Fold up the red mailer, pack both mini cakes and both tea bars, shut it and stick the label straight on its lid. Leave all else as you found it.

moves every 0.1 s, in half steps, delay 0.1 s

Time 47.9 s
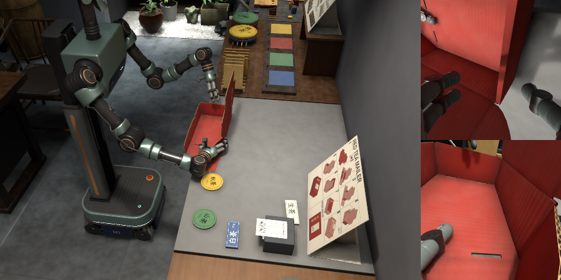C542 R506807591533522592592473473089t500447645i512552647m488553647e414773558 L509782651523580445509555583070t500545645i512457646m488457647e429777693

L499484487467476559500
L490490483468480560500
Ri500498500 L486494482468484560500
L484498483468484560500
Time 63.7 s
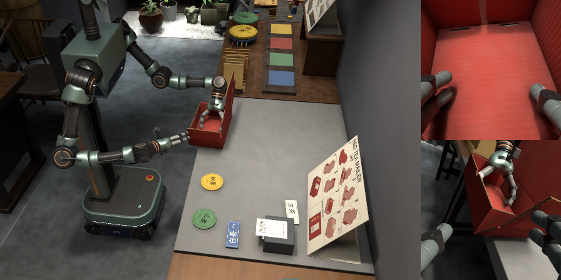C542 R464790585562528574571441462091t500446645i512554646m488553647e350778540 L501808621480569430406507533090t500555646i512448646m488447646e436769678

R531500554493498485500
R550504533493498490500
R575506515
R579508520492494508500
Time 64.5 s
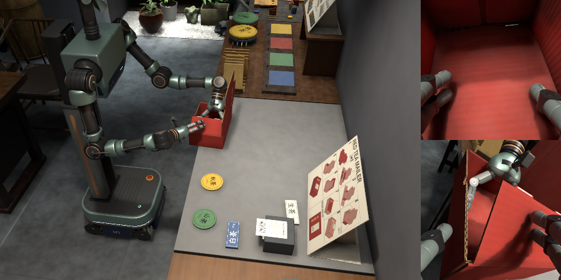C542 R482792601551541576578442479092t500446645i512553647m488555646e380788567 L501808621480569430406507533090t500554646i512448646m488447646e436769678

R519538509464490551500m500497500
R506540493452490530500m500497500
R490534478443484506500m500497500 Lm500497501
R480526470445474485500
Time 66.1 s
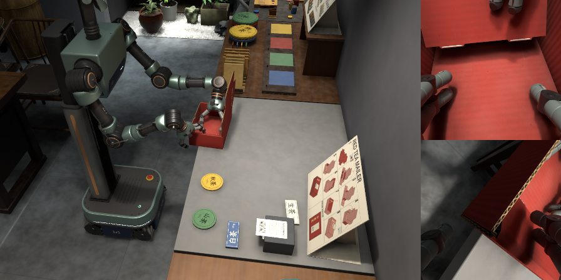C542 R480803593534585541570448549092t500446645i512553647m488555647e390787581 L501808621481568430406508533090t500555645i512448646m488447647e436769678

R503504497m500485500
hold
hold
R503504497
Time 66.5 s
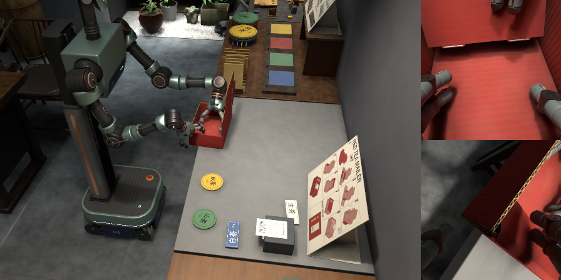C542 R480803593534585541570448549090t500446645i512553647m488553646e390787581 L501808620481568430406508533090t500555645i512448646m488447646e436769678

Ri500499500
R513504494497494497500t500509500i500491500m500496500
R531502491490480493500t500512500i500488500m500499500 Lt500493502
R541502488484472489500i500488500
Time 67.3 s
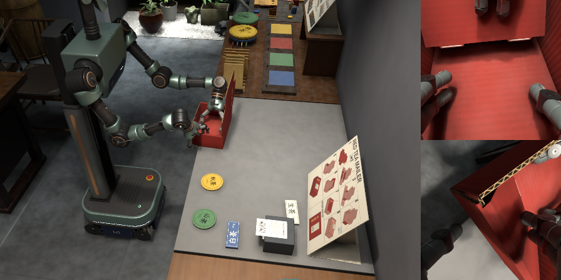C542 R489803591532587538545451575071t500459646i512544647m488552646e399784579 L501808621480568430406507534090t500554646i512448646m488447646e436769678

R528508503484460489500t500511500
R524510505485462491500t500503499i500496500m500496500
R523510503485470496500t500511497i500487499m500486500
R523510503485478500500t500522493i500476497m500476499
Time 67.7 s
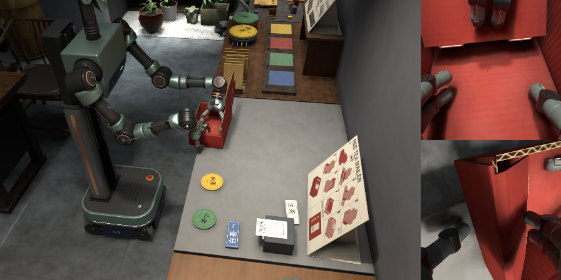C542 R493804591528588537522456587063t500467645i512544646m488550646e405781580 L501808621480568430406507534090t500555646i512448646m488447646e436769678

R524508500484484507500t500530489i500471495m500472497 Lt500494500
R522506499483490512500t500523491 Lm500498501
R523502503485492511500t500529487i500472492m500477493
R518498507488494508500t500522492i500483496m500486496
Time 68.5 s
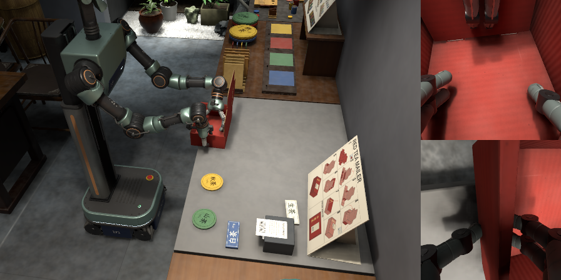C542 R497806590516596524514474596022t500483643i512522645m488522644e414775585 L502808621481569430406507532090t500552645i512448646m488443646e436769678

Rt500501500i500502501m500506501 Lt500498501
Rt500500501m500505501 Lt500498501m500505501
Rt500499501i500501501m500504501 Lt500498501m500505501
Rt500499501m500504501 Lt500498501m500506501
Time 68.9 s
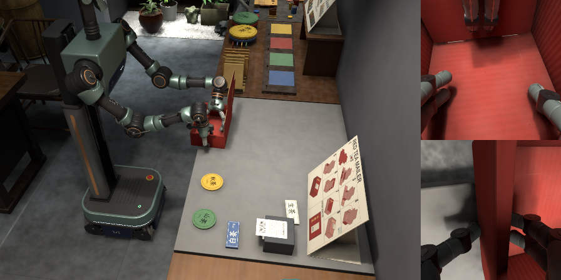C542 R498806591516596523514475596030t500480645i512526646m488528646e414775585 L502808621481569430406507533090t500553645i512448646m488444646e436769678

Lt500498501
Ri500499500 Lt500498501m500506501
Rt500500499m500502500 Lm500507501
Rt500511496i500494498m500494499 Lt500498501
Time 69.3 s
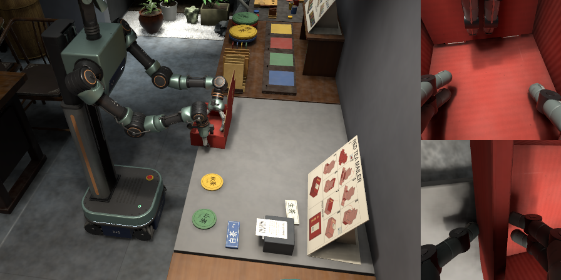C542 R498806591516596523514475596034t500478645i512527647m488531647e414775585 L502808621481569430406507533090t500554646i512448646m488445646e436769678

R502504499504500498500t500523490i500484495m500484496
Rt500533482i500475491m500475492 Lm500508502
R503500501506500499500t500531483i500476492m500479493
R503500501506500499500t500531483i500476492m500481494
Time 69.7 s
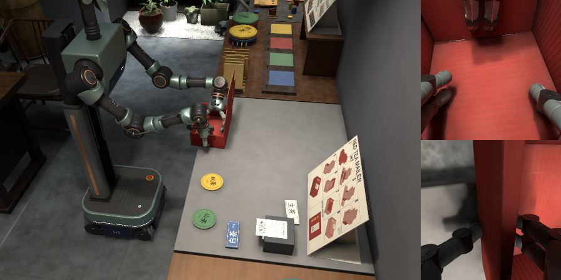C542 R498807590517596524514473595021t500484643i512522645m488521644e413776584 L502808620481569430406507533091t500555646i512448646m488446646e436769678

R501500497508500499500i500476491m500482494
R499500494 Lm500508501
R501502493506500499500t500529484i500475490m500480493
R501502493505500498500i500474490
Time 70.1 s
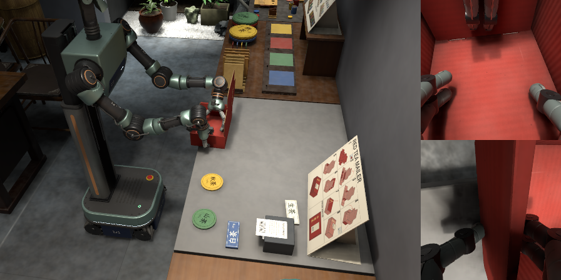C542 R498807589517594528514469594019t500487643i512523646m488523645e413776581 L502808621481569430406507532091t500555646i512448646m488446647e436769678

R501500493505500498500 Lm500509501
Lt500497500
Rt500525485i500474490m500479492
R501500497502500499500
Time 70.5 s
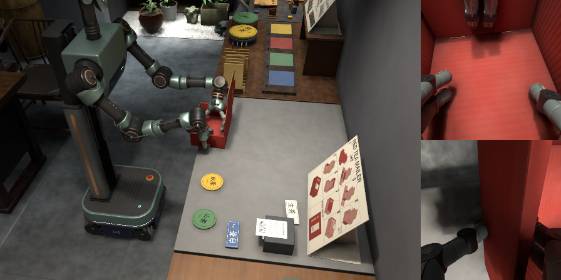C542 R497807589518593532513466593016t500489642i512522646m488522645e412777579 L502808621481569430406507532091t500555646i512448646m488446647e436769678

R501500497503500501500 Lm500510501
R501498497504500500500
R501498497506500499500
R500496496510500498500t500527484i500474489m500479492 Lt500496501
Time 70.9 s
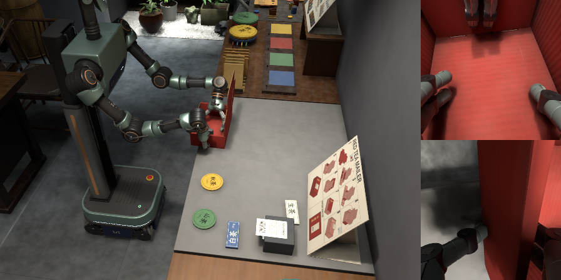C542 R497807589518592534513464592014t500489642i512520646m488520644e412777578 L502808620481568430406507532091t500555645i512448646m488446647e436769678

R500496496510500498500 Lm500510501
R501494497510500498500
R503494501510500498500t500524486i500480492m500484494 Lm500510501
R503494501510500498500 Lt500495501
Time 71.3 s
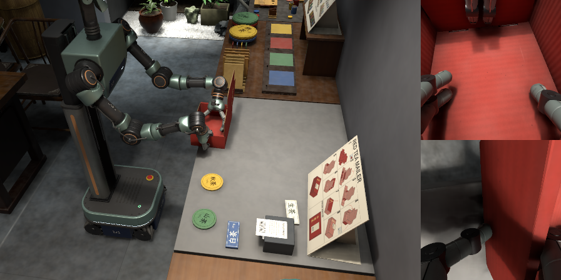C542 R497807588519590540513458590004t500494641i512514644m488515643e411777575 L503808620481569430406507532091t500555645i512448646m488446646e436769678

R503492501508500499500 Lm500511501
R503492501508500499500i500479490m500482492
R503494501509500496500
R502494499511500495500 Lt500494501
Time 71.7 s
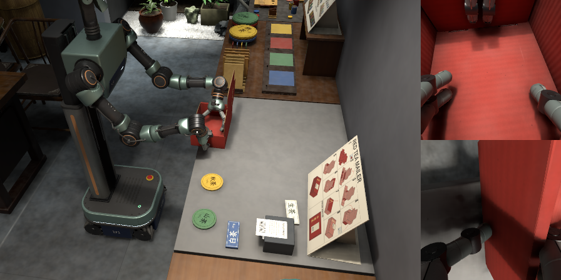C542 R497807588520588544513454588004t500493642i512514645m488515644e410778573 L503808620481569430406507532091t500555645i512448646m488446646e436769678

R502492499512500497500
R502492499512500497500
R502492499512498497500
Lt500494502m500512501
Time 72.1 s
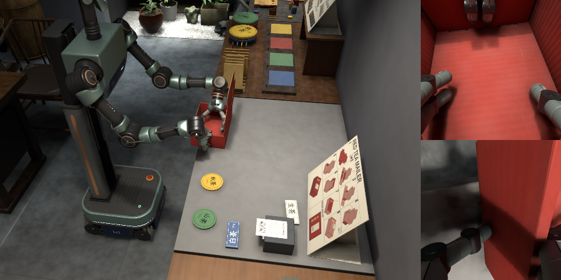C542 R497807588521586547513450585005t500493642i512514645m488515645e409778571 L502808620481569430406507532091t500555645i512448646m488446646e436769678

hold
Lt500493502
hold
Lm500513502
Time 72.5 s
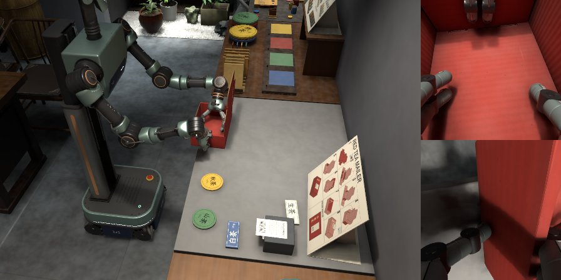C542 R497807588521585548513449585005t500492642i512514645m488515645e410778571 L502808621481569430406507533091t500554646i512448646m488446647e436769678

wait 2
R502494499505498498500 Lt500494500
R502498499500498500500
R502502499496500500500 Lm500514501
R502506499492500501500
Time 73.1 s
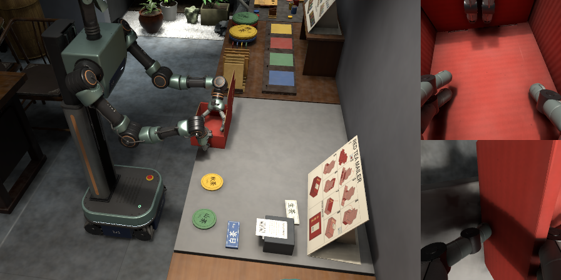C542 R497807588520587545513452587005t500493642i512514645m488515645e410778572 L502808621481569430406507532090t500554646i512448646m488446647e436769678

R502510499492500501500
R503516501
R502520499
R502524499504500500500 Lm500515500
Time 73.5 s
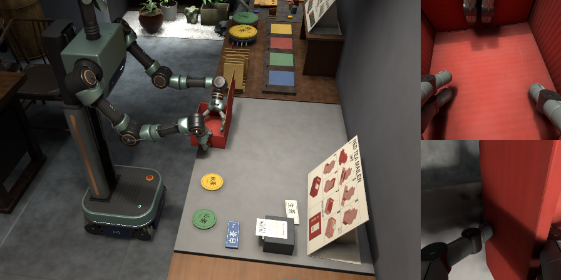C542 R497807588521589541513456589004t500494641i512515645m488516645e411778574 L502808621481569430406507533089t500553645i512448646m488446647e436769678

R502526499507500501500t500522486m500481490
Lt500496501
hold
Rt500523486i500476490m500482492
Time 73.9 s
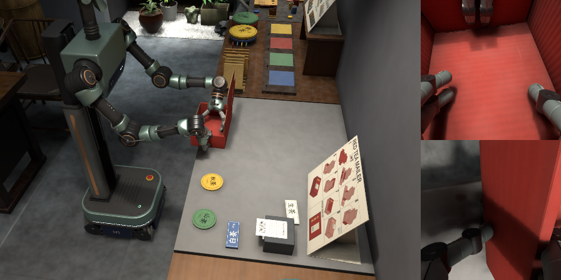C542 R497807588521588543512454588004t500495641i512515645m488516644e410778573 L502808621481569430406508533088t500553645i512448646m488448646e436769678

Rt500522486i500478490m500483492 Lt500497501m500513501
R501522502499500503500t500511494i500489496m500491497
R501518502493500503500t500499500i500500501m500499500 Lm500512501
R502514504491498504500t500498500i500501500m500501500 Lt500498501
R502508505491500504500t500497500i500502500m500502500
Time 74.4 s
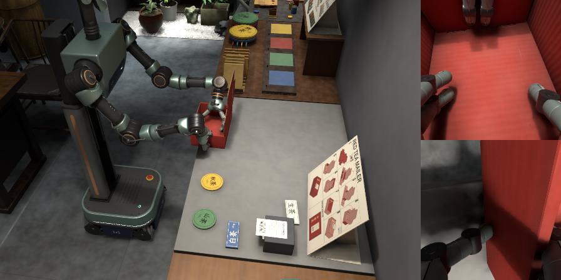C542 R498808588520590539513458590007t500493641i512517646m488517645e411777575 L502808620481569430406508533088t500554646i512448646m488449647e436769678

R501500506493500503500t500497501i500503500m500504500 Lm500511501
R500494504493500503500t500486502i500510500m500510500 Lt500497501m500510501
R495482504494500496500t500472503i500518501m500518501 Lt500497501m500509501
R490468502494500487500t500462502i500524501m500524502 Lm500508501
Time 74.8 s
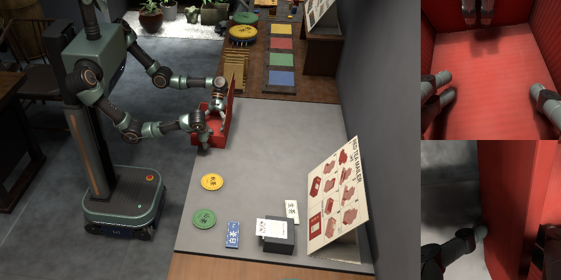C542 R498805589521592535512463592030t500479643i512525646m488526645e412777578 L502808620481568430406508533089t500555646i512448646m488450647e436769678

R487456501495500478500t500476502i500517501m500517502
R490446502496498471500t500490500m500509500 Lm500507501
R494440501499498468500 Lm500507501
R496436500501496467500t500501500 Lm500506501
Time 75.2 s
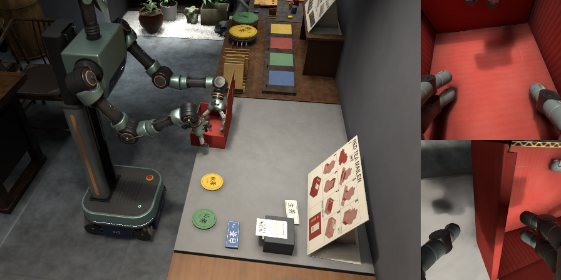C542 R496794589538587533504463593070t500456645i512542647m488543646e405781580 L502808620481569430406508533088t500554646i512448646m488450647e436769678

R505446496512506484500i500501500
R518462492531520510500 Lt500498500m500505501
R524476489543528533500
R516484493547528542500 Lt500499500m500505501
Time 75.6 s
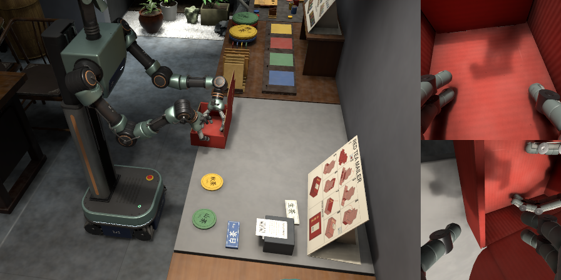C542 R498785588540581543516448584070t500456645i512542647m488543646e408779573 L502808620481569430406508533088t500554646i512448646m488449647e436769678

R505486498546526545500
R496488502545524546500 Lm500503501
R491490504545524548500 Lt500499501
R488494508545522548500 Lm500503501
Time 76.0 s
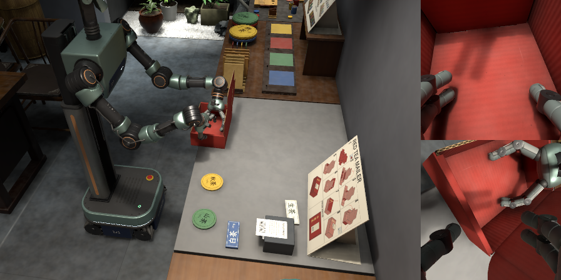C542 R497782588523575562549436559070t500456645i512542647m488543646e414774563 L502808620481569430406508533089t500554645i512448646m488449647e436769678

R487498510544522548500 Lm500502501
R488500512542522549500
R490504511542524549500 Lm500501501
R494508511541526547500
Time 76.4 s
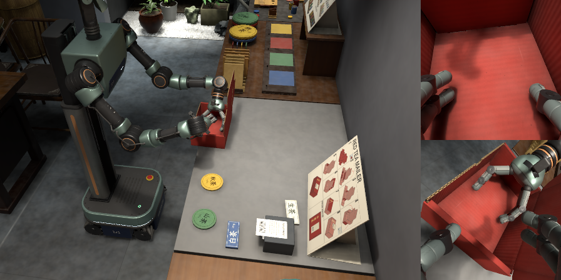C542 R494781591511559580578445530070t500456645i512542647m488543646e414772558 L502808620481569430406508533088t500554646i512448646m488449647e436769678

R500512509541528547500 Lm500500501
R504514505539530548500 Lt500500501
R509518500536532547500 Lm500500501
R514524498535534548500 Lm500499501
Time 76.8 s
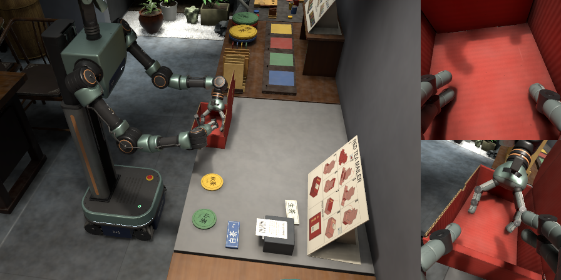C542 R495784592514537592597476495070t500456645i512542647m488543646e411774556 L502808620481569430406508533088t500554646i512448646m488449647e436769678

R512520497526526534500
R507510497512514517500 Lt500501500
Lm500498500
hold
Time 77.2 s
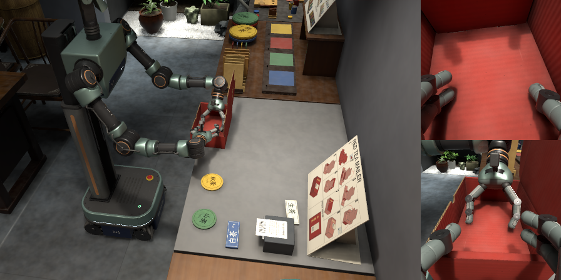C542 R496786592518531593598489485070t500456645i512542647m488543646e409775555 L502808620481569430406508533088t500554646i512448646m488449647e436769678

hold
Lt500502500m500497500
R501500502 Lm500497501
hold
R501500502 Lm500496501
hold
Lt500502501m500495501
hold
R504504500
R513520501500498500500 Lt500503500m500494500
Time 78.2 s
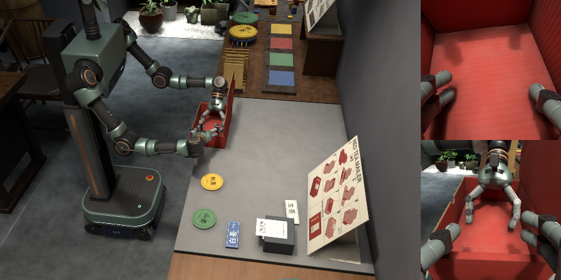C542 R496786592518531593598488485070t500456645i512542647m488543646e409775555 L502808621481569430406508533088t500553646i512448646m488449647e436769678

R522536499 Lt500503500
R517540499500498500500
R508536499 Lt500504500
R502532499 Lm500493499
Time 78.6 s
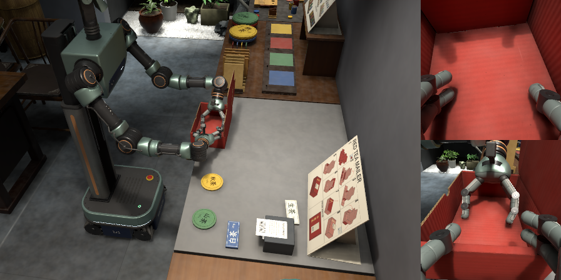C542 R499791592517530594598488486070t500456645i512542647m488543646e412773556 L502808621481569430406508533088t500553646i512448646m488449647e436769678

R501536497 L495532502
R501534497t500500501m500500501 L502518504503498501500
R501530497 L508504503502496499500t500507500m500495500
R501512497m500499501 L512498501502496499500
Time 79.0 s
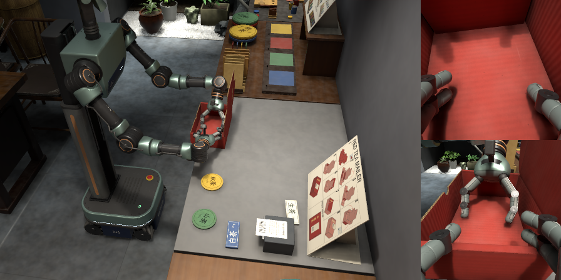C542 R499791592517531594598489486070t500456645i512542647m488544647e413773556 L502808621481569430406507533089t500553646i512448646m488445646e436769678

R499492498 L513494501m500498500
R499472498 L511494500m500503500
R493450494 L509492500499498498500t500493500i500503500
R473432479 L508494499499496498500t500486500i500507501m500507501
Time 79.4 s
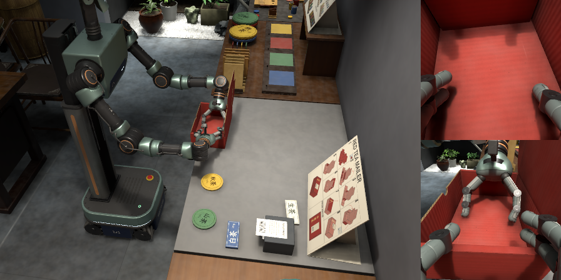C542 R500787592517531593598489486070t500456646i512542647m488543647e412773555 L505808621482569430405507531094t500557646i512448646m488444647e437768678

R459434466 L515494495499492498500t500497500i500499500m500503500
R471458474m500500499 L530498489500486500500m500501500
R488484488 L545500484500480500500
L556500484500476500500
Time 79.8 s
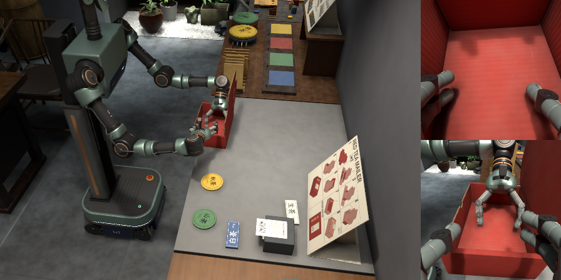C542 R494777586517531593598488486070t500456646i512542647m488542647e408774550 L510807619487569429403507524087t500553646i512448647m488448647e440765678

L561500484500472500500
L556498484500474500500
L547498483501478497500
L534496487501484497500
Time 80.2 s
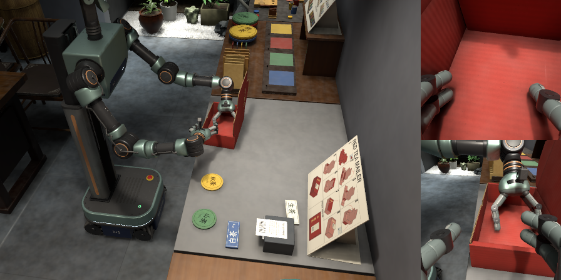C542 R494778586517531594598488486070t500456646i512542647m488542646e408774550 L524808615501569428400507505089t500554646i512448647m488447647e446758676

L519496494499488498500
L498486501
L485476505500494504500
L484470507496480520500
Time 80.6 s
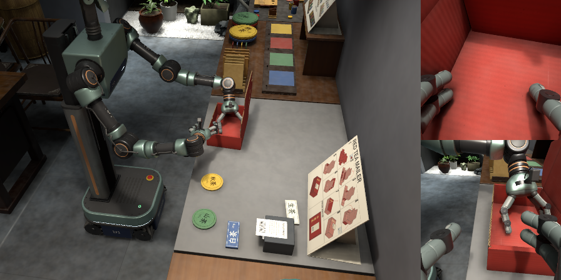C542 R494778586517531594598488486070t500456646i512542647m488542646e408774550 L525805614505569428400506499090t500554646i512447646m488447647e445759676

L489466514491466533500
L492452526483464531500
L490432537480470518500
L490422557482486488500
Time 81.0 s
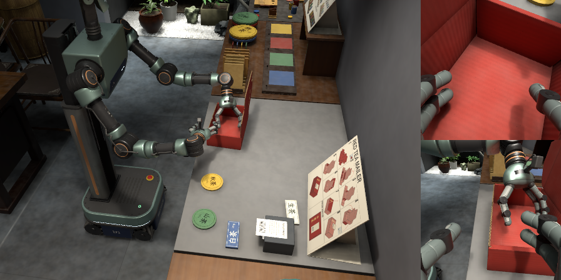C542 R494778586517531594598488486070t500456646i512542647m488542646e408774550 L524795619510563423404486477090t500554646i512447646m488447647e440766679

L493424567486496469500
L495454544492502473500
L498482516
hold
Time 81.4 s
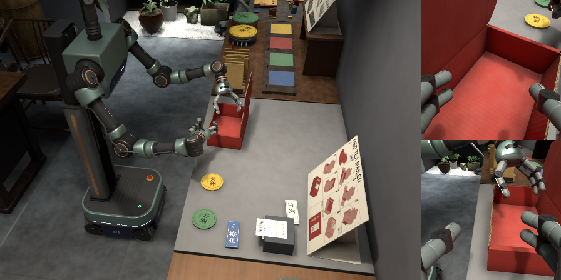C542 R494778587517531594598488486070t500456646i512542647m488542646e408774550 L523785628520556420403500475090t500554646i512447646m488447647e435772686

hold
hold
hold
R495498502 L495496504
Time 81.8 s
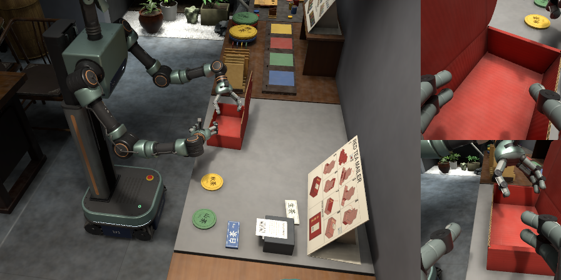C542 R494778586517531594598488486070t500456646i512542647m488542646e408774550 L523785627520556420403500476090t500554646i512447646m488447647e435772686

R495496502 L494496505
L493496503
R496496502
hold
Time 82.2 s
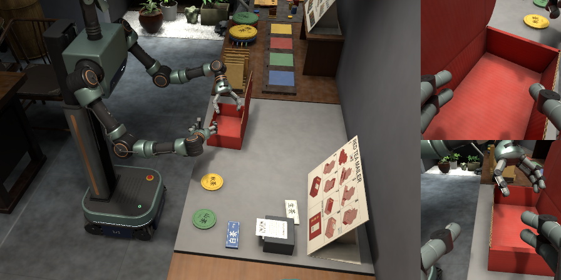C542 R494777587517531594598488486070t500456646i512542647m488542646e407774550 L522785628520556420403500476090t500554646i512447646m488447647e434772686

hold
L498486536523496488500
L495472572544494476500
L476470594558492472500
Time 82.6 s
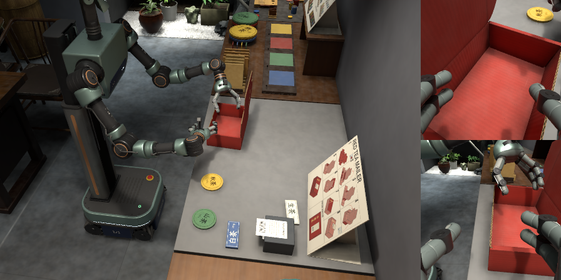C542 R494778587517531594598488486070t500456646i512542647m488542646e407774550 L522782635526565429404511475090t500554646i512447646m488447647e433773687

L456480598559492476500
L438494596561490484500
L432504583558490492500
L451504552539492498500
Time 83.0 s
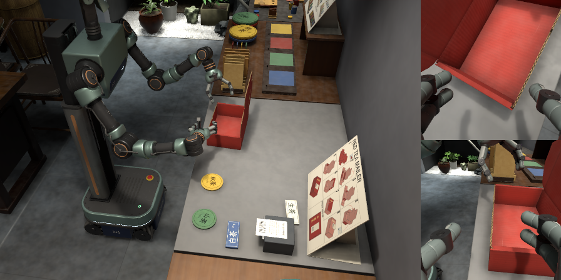C542 R494777587517531594598488486070t500456646i512542647m488542646e407774550 L512781654539584463408533478090t500554646i512447646m488447647e425779684

hold
hold
hold
hold
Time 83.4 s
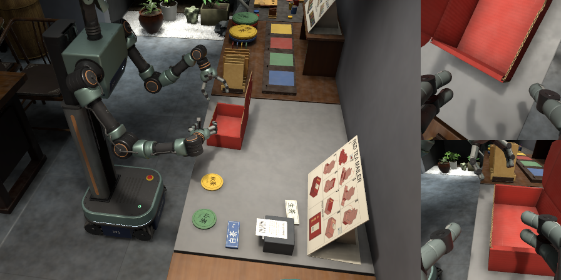C542 R494778587517531594598488486070t500456646i512542647m488542646e407774550 L509782657539587469408534479090t500554646i512447646m488447647e423779682

hold
hold
L497498499
hold
hold
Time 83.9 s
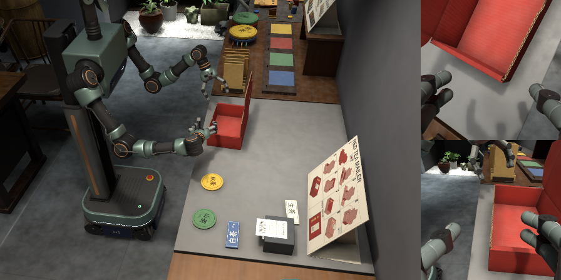C542 R494777587517531594598488486070t500456646i512542647m488542646e407774550 L509781657539587469408534479090t500554646i512447646m488447647e423779682

hold
R498494501 L498494501
R498482501e503482501 L498482501e503482501
R498464501e503464501 L498466501e503464501
R498450501e503454501 L496452502e503454501
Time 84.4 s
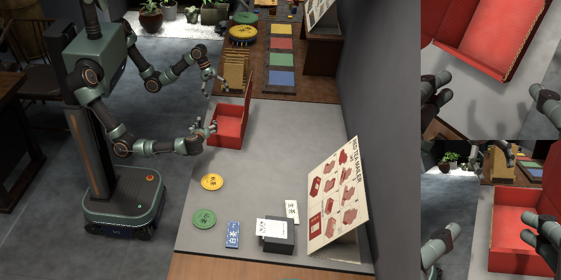C542 R494774587517531594598488486070t500456646i512542647m488542646e407771550 L509778656539587469408534479090t500554646i512447646m488447647e423776682

R496442502e504452498 L496444502e509452500
R496444502e504454500 L499444503e509452500
R498452501e503454501 L498452501e506454499
R498458501e503456501 L498458501e503456501
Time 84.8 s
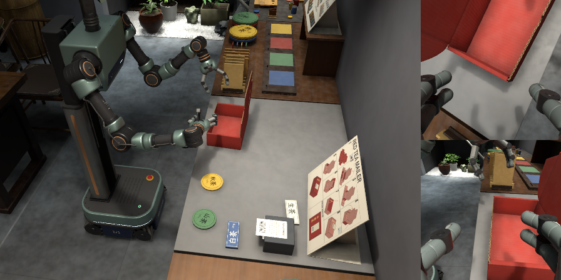C542 R494763587517531593598488486070t500456646i512542647m488542646e408761549 L509767657539587469408534479090t500554646i512447646m488447647e424766682

R498458501e503456501 L498458501e500456500
R498466501e502458504 L498466501e498458501
R498478501e502466504 L496480502e495470502
hold
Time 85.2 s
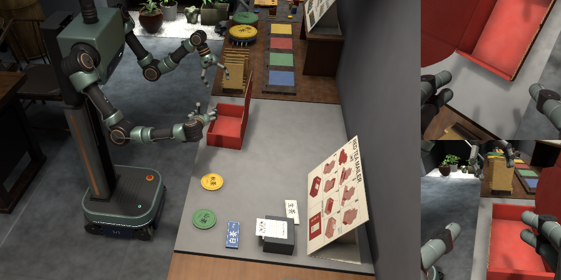C542 R494757586517531594598488486070t500456646i512542647m488542646e407753549 L509761657539587469408534479090t500554646i512447646m488447647e423758682

hold
hold
hold
hold
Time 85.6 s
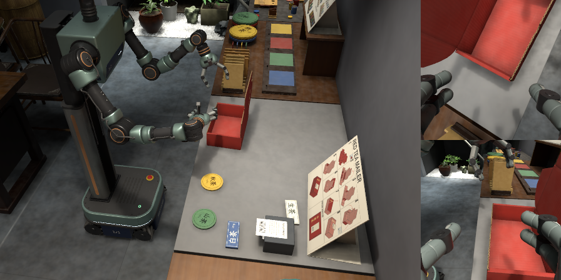C542 R494757587517531594598488486070t500456646i512542647m488542646e407753550 L509761657539587469408534479090t500554646i512447646m488447647e423758682

L498496501 B501497498
B503488492
B505476483
B507464474
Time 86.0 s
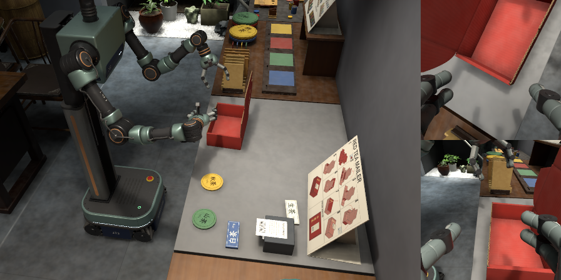C542 R493756580519532593598488484070t500456646i512542647m488542646e406753544 L510761650539586468408534481090t500554646i512447646m488447647e424758676

B509453467
B510443461
B511437456
B511434453
